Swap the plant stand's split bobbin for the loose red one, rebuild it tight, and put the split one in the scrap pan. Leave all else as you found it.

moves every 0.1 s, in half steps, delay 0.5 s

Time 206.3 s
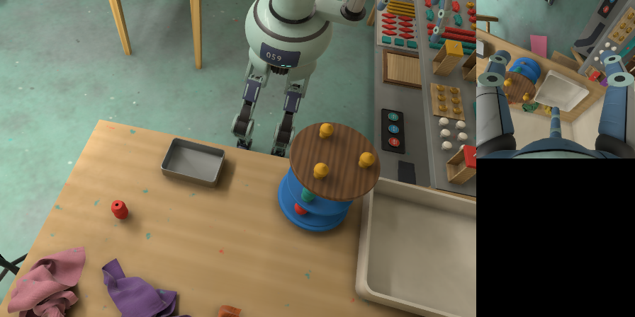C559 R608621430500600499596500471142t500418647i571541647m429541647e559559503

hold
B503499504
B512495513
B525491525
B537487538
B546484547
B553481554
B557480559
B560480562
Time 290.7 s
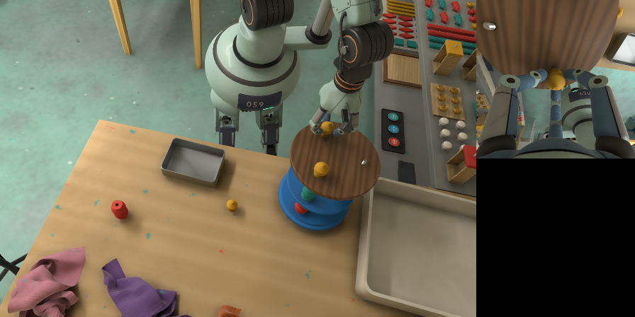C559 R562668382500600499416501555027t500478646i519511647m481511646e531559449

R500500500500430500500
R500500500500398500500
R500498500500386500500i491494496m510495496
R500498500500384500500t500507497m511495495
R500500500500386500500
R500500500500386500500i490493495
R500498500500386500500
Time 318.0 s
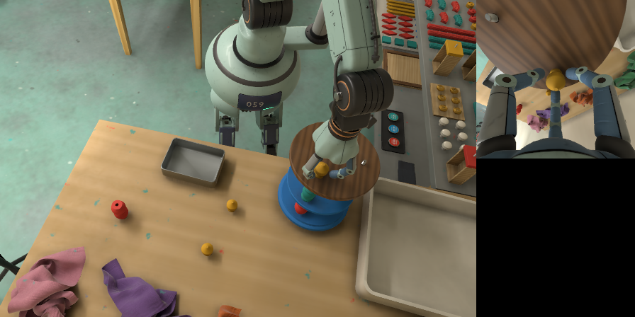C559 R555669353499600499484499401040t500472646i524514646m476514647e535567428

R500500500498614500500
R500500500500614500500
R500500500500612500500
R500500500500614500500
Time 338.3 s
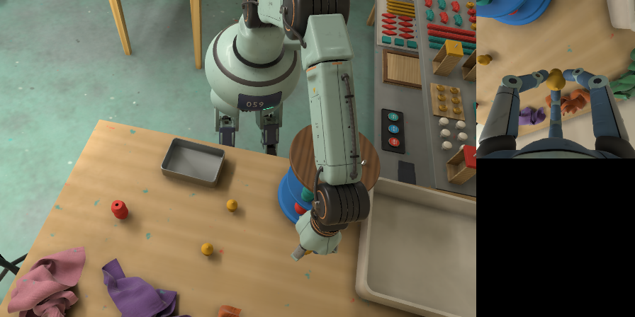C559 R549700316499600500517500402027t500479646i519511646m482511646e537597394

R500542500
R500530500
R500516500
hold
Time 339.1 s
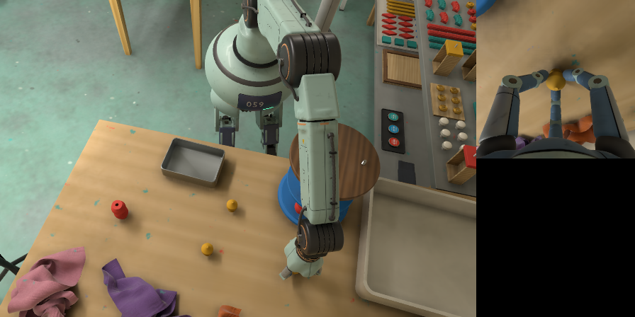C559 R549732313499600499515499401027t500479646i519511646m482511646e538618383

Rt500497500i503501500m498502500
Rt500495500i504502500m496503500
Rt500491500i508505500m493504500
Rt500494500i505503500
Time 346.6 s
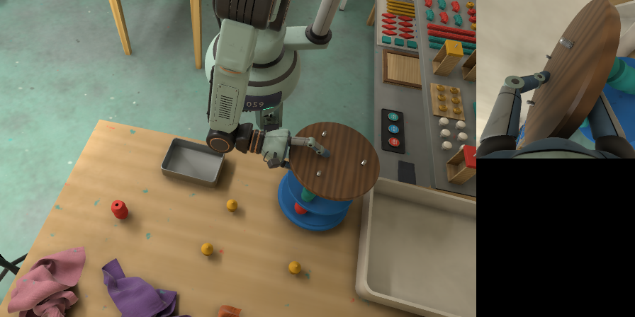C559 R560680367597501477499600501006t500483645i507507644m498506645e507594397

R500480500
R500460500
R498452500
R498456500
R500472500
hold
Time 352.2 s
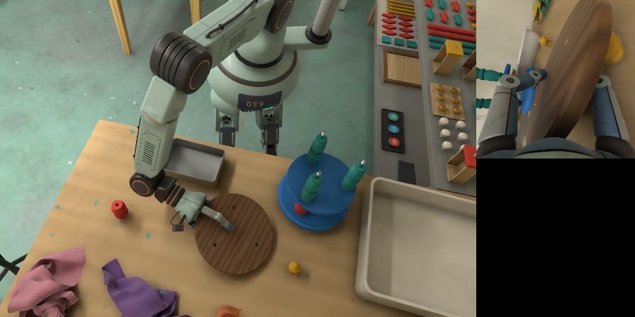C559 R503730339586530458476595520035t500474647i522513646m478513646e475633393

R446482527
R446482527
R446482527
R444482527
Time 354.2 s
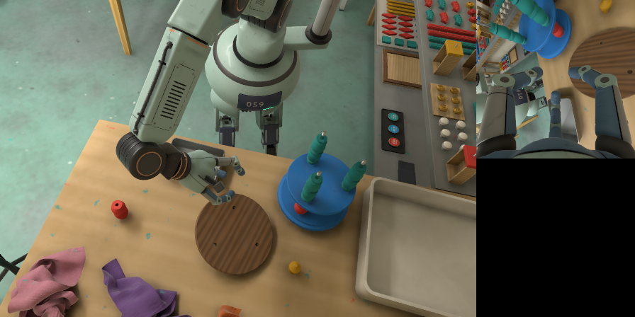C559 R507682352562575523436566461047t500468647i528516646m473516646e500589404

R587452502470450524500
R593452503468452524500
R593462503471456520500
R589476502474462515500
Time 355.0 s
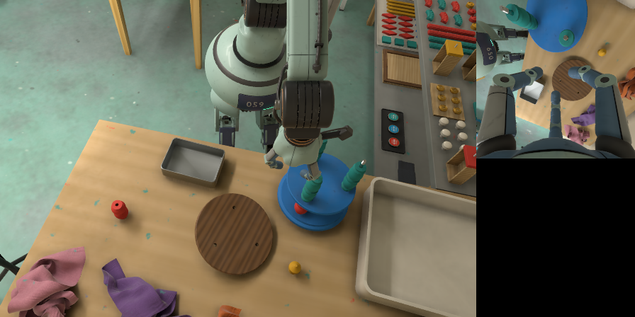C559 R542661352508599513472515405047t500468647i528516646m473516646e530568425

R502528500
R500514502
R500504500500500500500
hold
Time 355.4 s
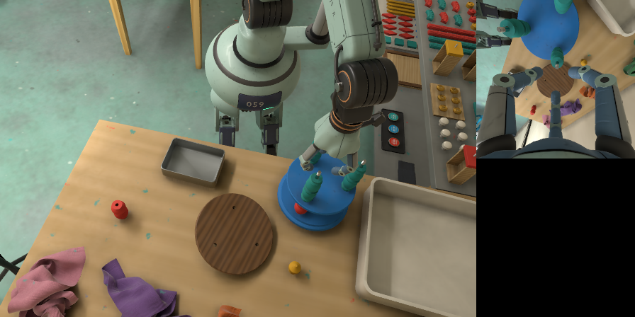C559 R555663352500600500490500401047t500468647i528516646m473516646e535566429

hold
R498520500
R498542500
R498554500
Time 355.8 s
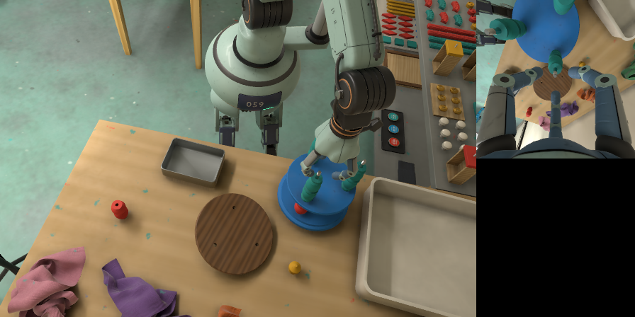C559 R555667352500600499490499400047t500468647i528516646m473516646e535567428

R498558500
R498560500
R498560502
R500548500
R500536500
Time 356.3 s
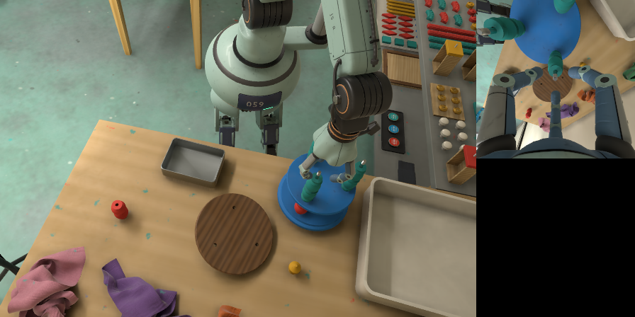C559 R555672352500600499490499400047t500468647i528516646m473516646e535568426

R500520500
hold
hold
Rt500506500i495497500m505497500
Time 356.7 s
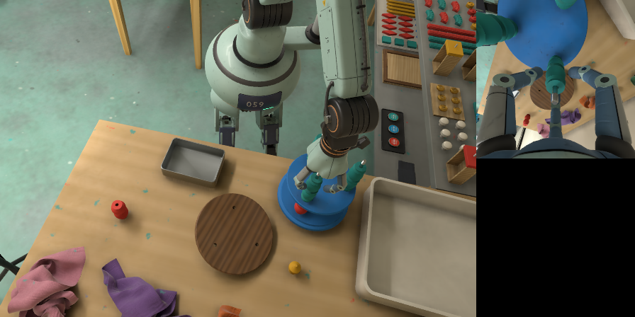C559 R555685352500600500490500400047t500468647i528516646m473516646e537571421

Rt500512500i490494500m510494500
R502500500t500511500i490494500m510494500
Rt500503499i497498499m503498499
Rt500505497i494497497m506496497
R500500500t500509496i490495495m511494495
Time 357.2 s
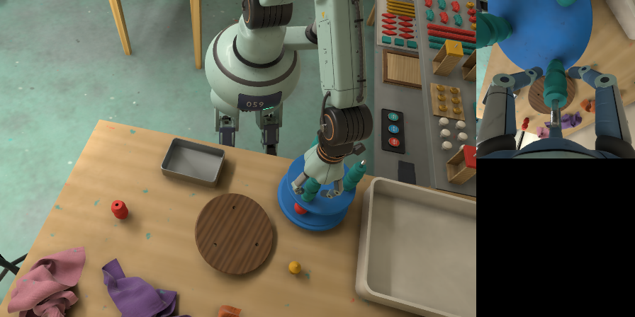C559 R555689352500600499490499400047t500468647i527516646m473516646e537573418

hold
Rt500506498i494496498m508496497
Ri494496497
hold
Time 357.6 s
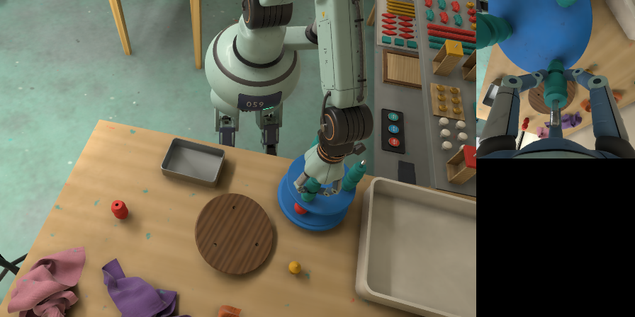C559 R555689352500600499490499400030t500477647i520511646m480512646e537573418

Ri493496497
hold
hold
R500478500
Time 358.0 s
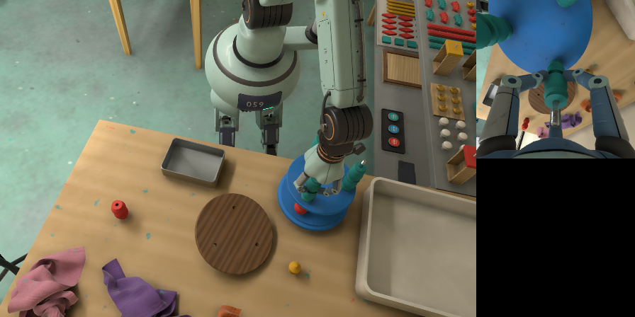C559 R555689352500600499490499400027t500479646i519511646m481511646e537573418

R500456500
R500442500
R500436500
R500432500
R500434500t500508497i491494496m509494495
R500436502t500509496i490494495m511493494
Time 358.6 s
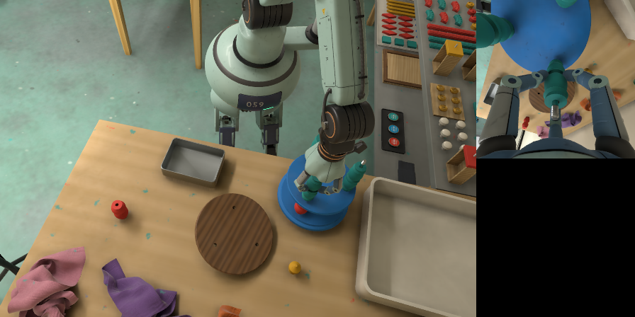C559 R555686352500600499490499400027t500479646i519511646m481511646e537572419

R500434500i489493495
R500434500
R500434500
R496444501
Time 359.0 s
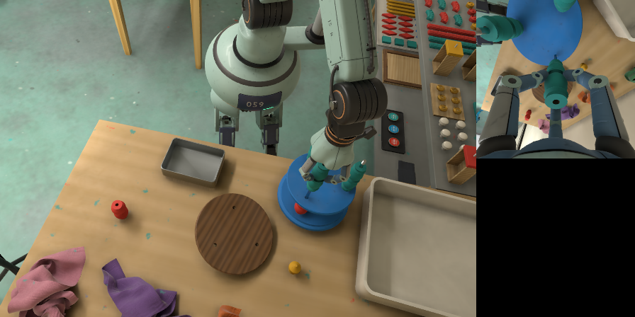C559 R555670352500600499490499400027t500479646i519511646m481511646e535567427

R483454504500504500500
R456472510500510500500
R429488516500512500500
R410508524500516500500
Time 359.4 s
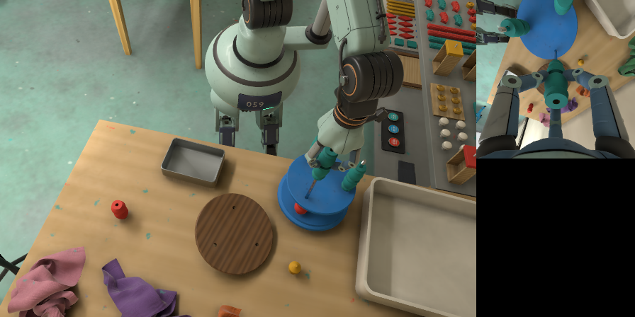C559 R555656353500600499490499400026t500479646i519510646m482510645e534565432

R402522525500520500500
R402530523500522500500t500508497i490494495m509495496
R404536523500522502500t500509496i489493494m511495495
R406540523500522502500
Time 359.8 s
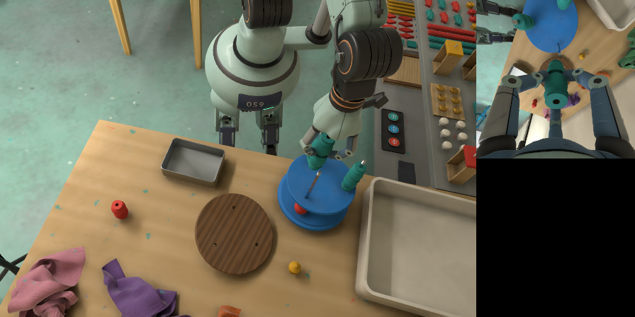C559 R546649355500600499485499401026t500479646i519510646m482510645e531562437

R404540523500526502500i489493495
R406542523500528500500m510494495
R408544524502526500500
R408544522502526502500
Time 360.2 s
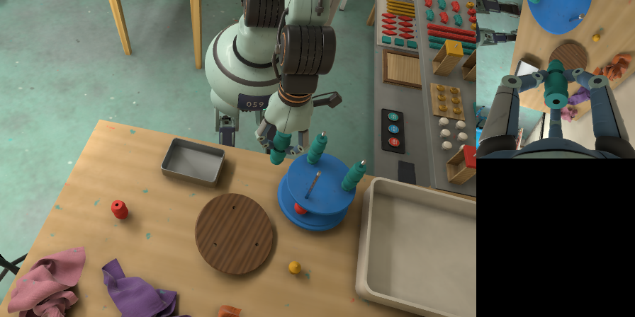C559 R524656360500600499469499405026t500479646i519510645m482510645e526561441

R408546522500530502500
R410548522500530502500
R410548522500528502500
R408550522500530502500
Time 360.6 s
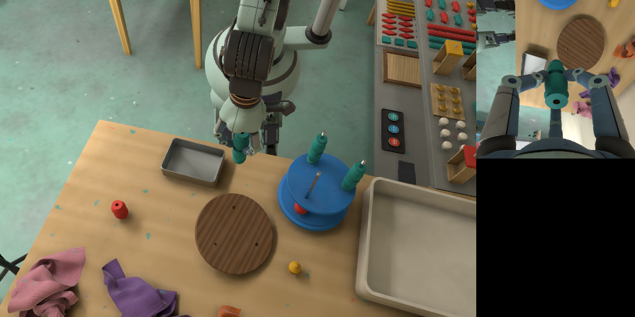C559 R503665365501600499451500413026t500479646i519510645m482511645e522561440

R412550522500530502500
R410552522500530502500
R410552520500528502500
R410554522500528500500
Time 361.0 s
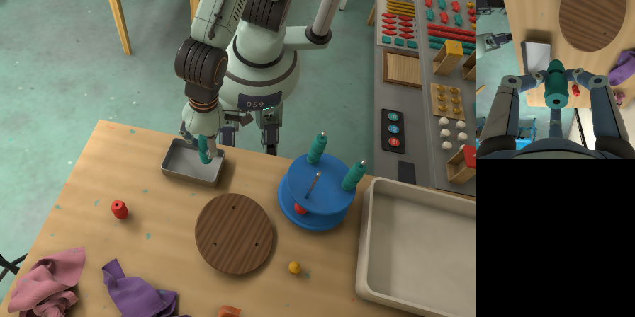C559 R483676370500600499433500426026t500479646i519510645m482511645e515564435

R412554522500528500500
R414554521500526502500
R414558521500526502500
R414560521500524502500
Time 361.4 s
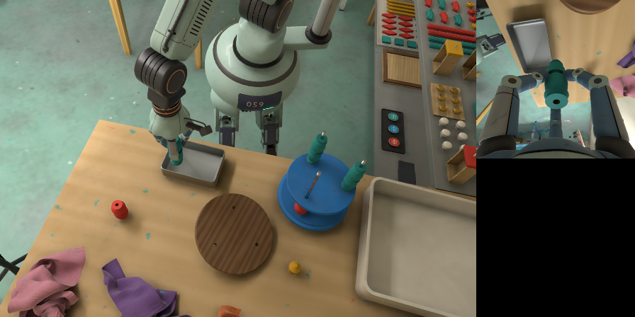C559 R463687375500600499418499443026t500479646i519510645m482511645e504569428

R416560521500522502500
R419562519500520502500
R429560516500518502500
R450554511500514502500
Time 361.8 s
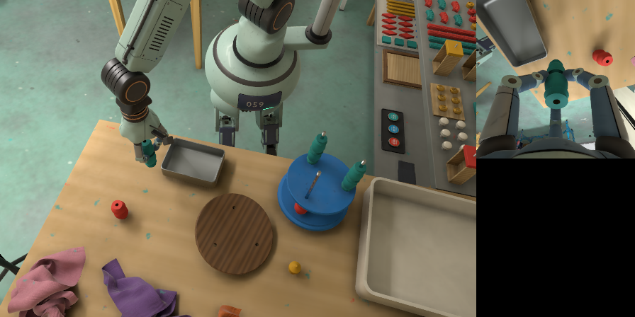C559 R444699380500600499408500461026t500479646i519510645m482511645e490577423

R471546508500508502500
R487536504500504500500i488494494
R498526500t500507498i490495496m508495497
R500514498t500505498i492496497m506496498
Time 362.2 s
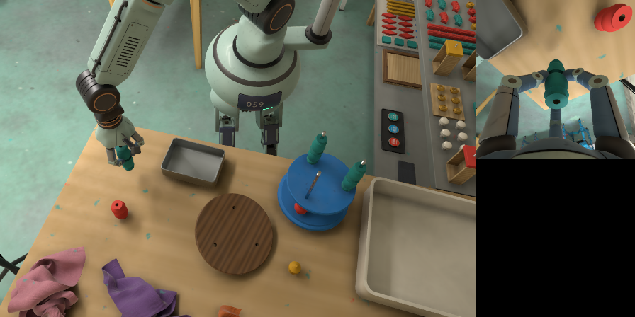C559 R428711383500600499404500474026t500479646i519510645m482511645e479585420

R502504500500500502500
Rt500506497i491495496m508496496
Rt500508497i490494495m510495496
Rt500506498i492495497m508496497
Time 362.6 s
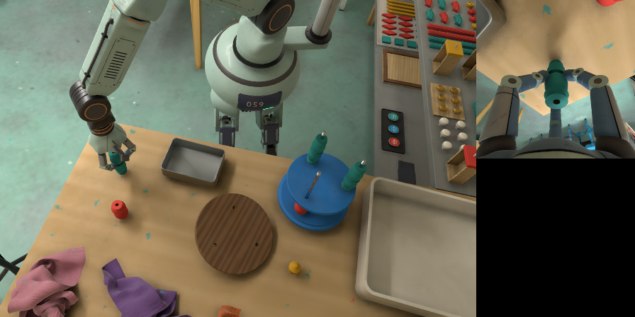C559 R422721385500600499402500480026t500479646i519511645m482511645e471594418

Rt500502499i497498499m503499499
Rt500499500i501501500m499501500
Rt500497500i503502500m497502500
Rt500495500i504502500m496503500
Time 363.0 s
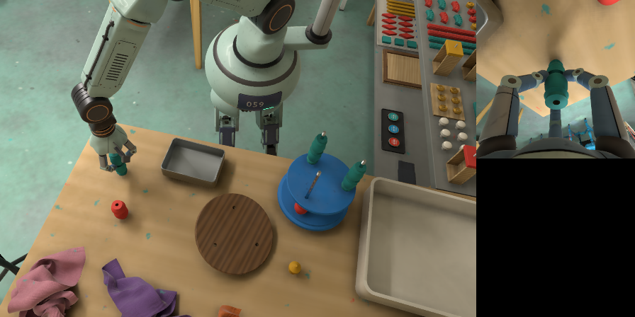C559 R422721385499600499402499480027t500479646i519511646m481510646e471594418

Rt500491500i508504500m493505500
Rt500492501i506503501m494504501
R500500500
hold
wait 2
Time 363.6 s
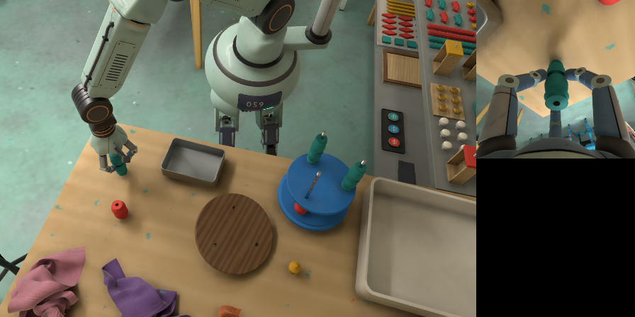C559 R422722385499600499402499480035t500475646i522513646m478513646e471594418

hold
R500478500
R500454500
R500440500
R502436500
R512432500500498500500
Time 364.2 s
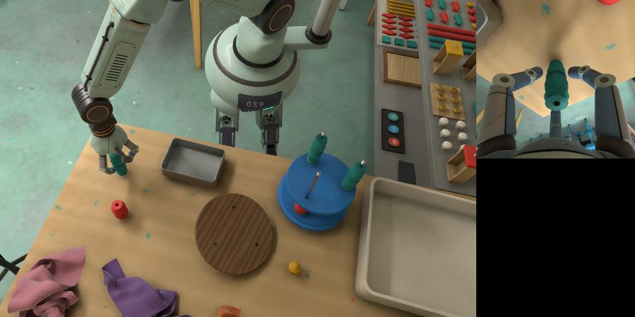C559 R423722385499600499402499480047t500468647i527515646m473516647e471594418

R527430498500496500500
R551428497500496498500
R573434498500494498500
R585438498502494500500
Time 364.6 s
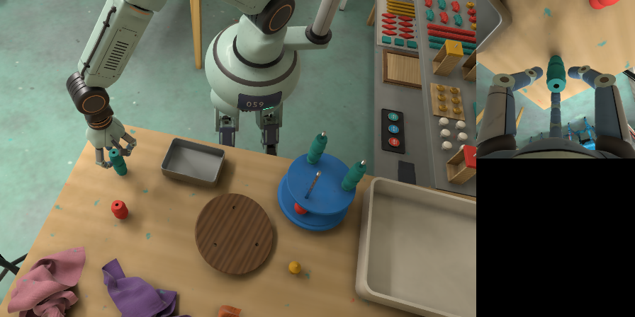C559 R423710385499600499402499479047t500468647i527515646m473516647e475588421

R589446498502492500500
R591450496500492498500
R593452497500492498500
R597456499500492498500
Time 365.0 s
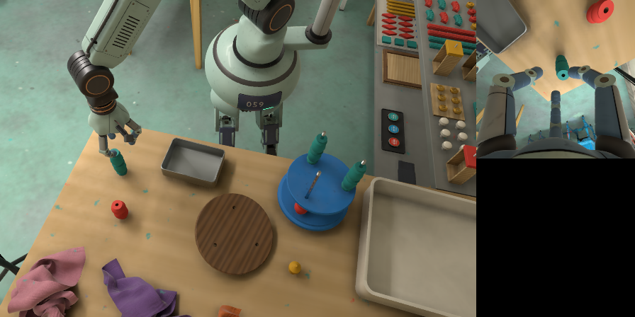C559 R433694385499600499403499476047t500468647i527515646m473516647e487577426

R599458498500492498500
R597460497500492498500
R597462497500490498500
R599464498500490498500
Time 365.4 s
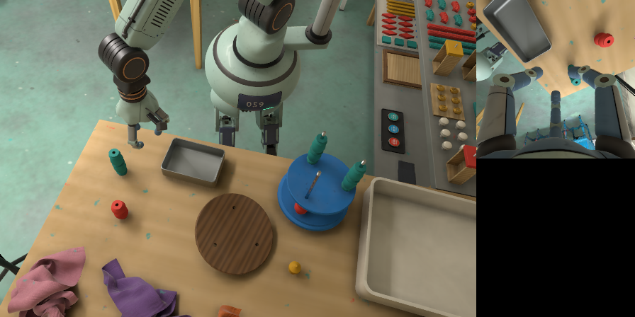C559 R453683384499600499404499470047t500468647i527515646m473516647e502567433

R600466496500490498500
R602466496500492498500
R600468496500492498500
R601470498502490498500
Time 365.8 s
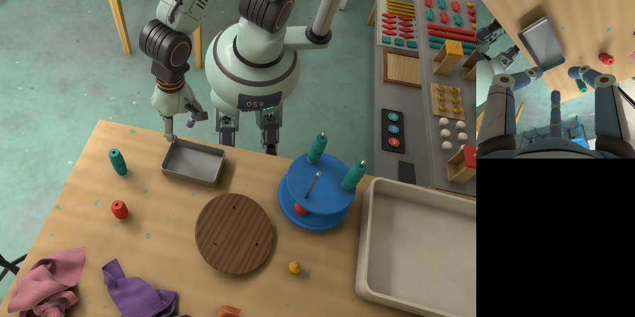C559 R475674384499600499407499464047t500468647i527515646m473516647e515561442

R600472496500490498500
R602474494500492498500
R604476496500492498500
R604478496500492498500
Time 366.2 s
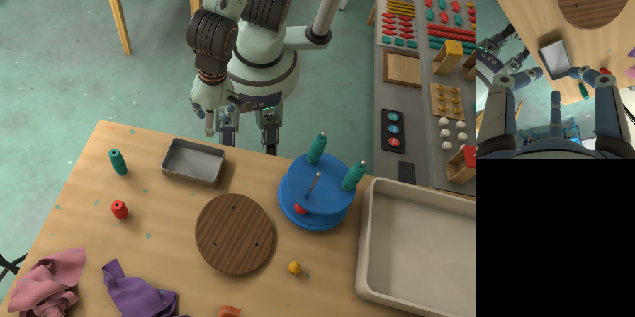C559 R497667383499600499409499458047t500468647i527515646m473516647e524558452

R606480494500492498500
R608484495500494498500
R608490495500494498500
R606498494500494498500
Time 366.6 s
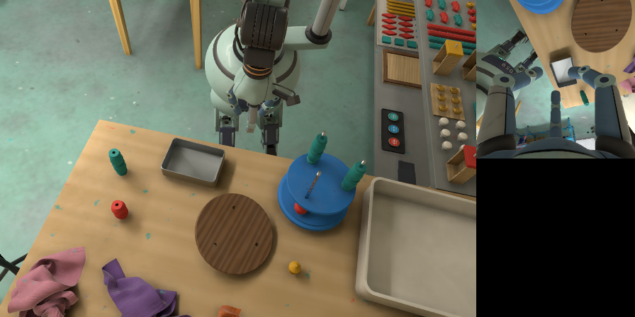C559 R519661383499600499412499452047t500468647i527515646m473516647e527557459

R598508495501494496500
R579522497501496496500
R557534498500496498500
R531538496
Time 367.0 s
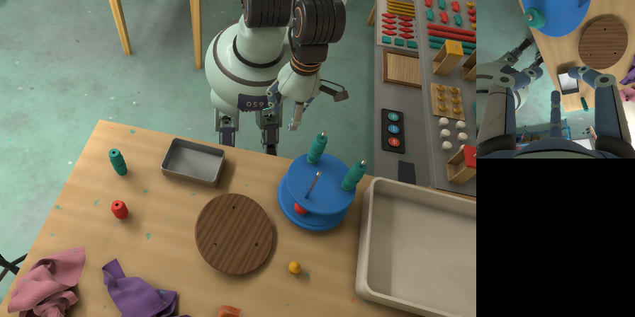C559 R540658382499600499415498448047t500468647i527515646m473516647e527557460

R510536497
R502522500
R500508500
hold
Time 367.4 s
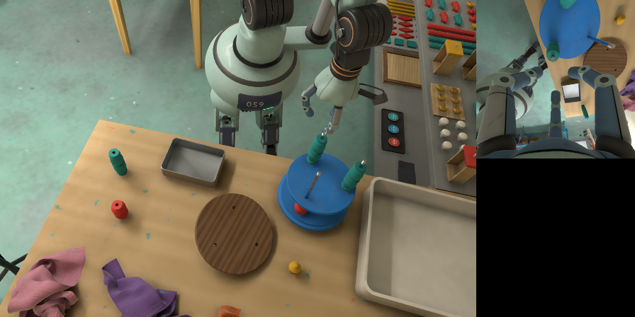C559 R560662382499600499417499444047t500468647i527515646m473516647e530558452

hold
R500520500
R500542500
R500556498
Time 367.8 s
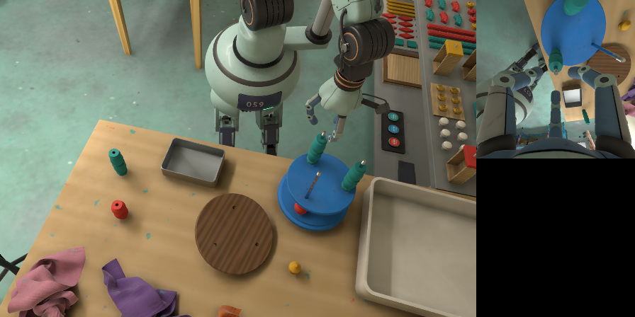C559 R561666381500600499417500444047t500468647i527515646m473516647e531559449

R502562498
R502562498
R500560500
R498550500
R500536502
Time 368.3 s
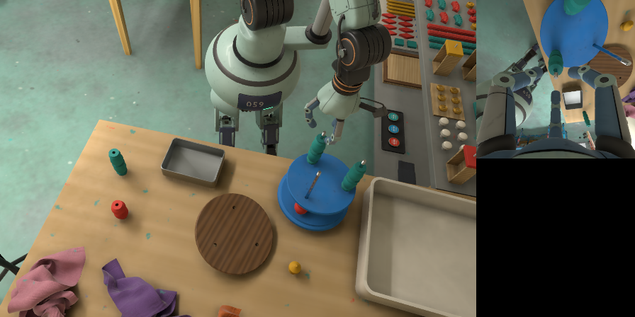C559 R561673381500600499417500444047t500468647i527515646m473516647e533560445

R500518500
R500506500
hold
hold
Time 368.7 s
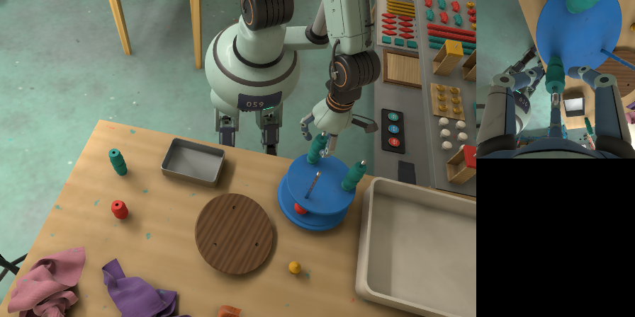C559 R561686381500600500417500444047t500468647i527515646m473516647e536563437

Rt500512500i490494500m510494500
hold
R500498502t500504499i498499499m502499499
Rt500505498i494497498m506496498
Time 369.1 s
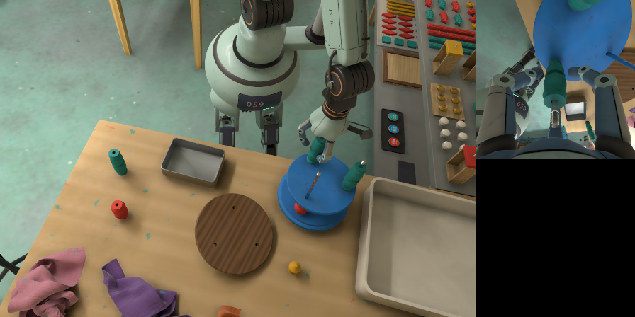C559 R561690381500600499417500444047t500468647i527515646m473516647e537564435

R500500500500498500500t500508497i490495496m510494496
Rt500510497i487493495m512493495
Rm511494495
Rm512494495
hold
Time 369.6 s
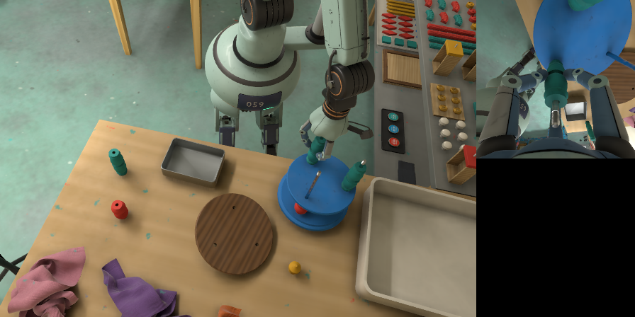C559 R561689381500600499417500444031t500477646i521512646m479512646e537563436

hold
Rt500508496
hold
Rt500509496m512493494
Ri488493494
hold
R500488500
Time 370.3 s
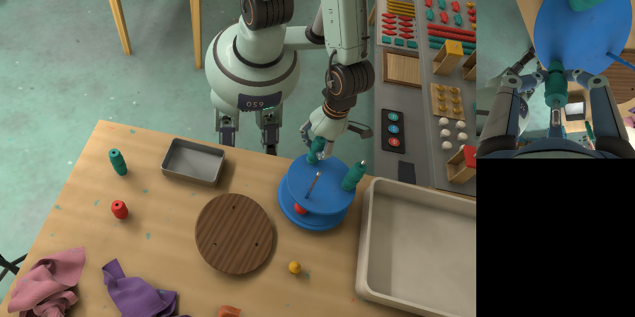C559 R561689381500600499418500443026t500479646i519510646m481511646e537564436

R500468500
R500450502
R500440500
R500436500
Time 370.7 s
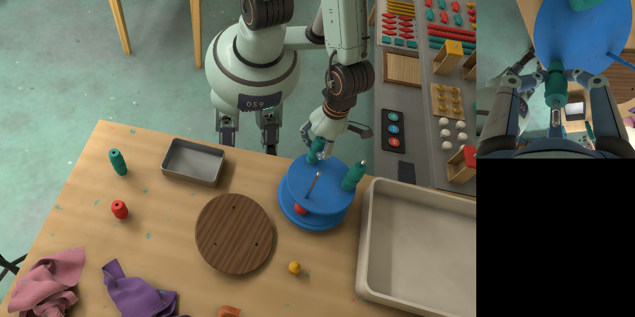C559 R561689381500600499418500443026t500479646i519510646m482511646e537564436

R500434500
R500432500
R500434500
R500434500
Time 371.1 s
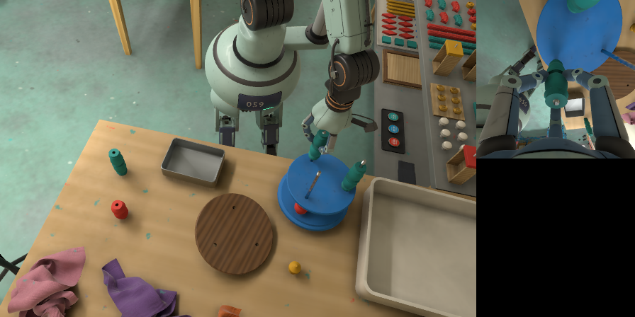C559 R561680381500600499418500443026t500479646i519510646m482511646e534561442

R500436500
R498440500500502500500
R494448501500504500500
R473460504500508500500
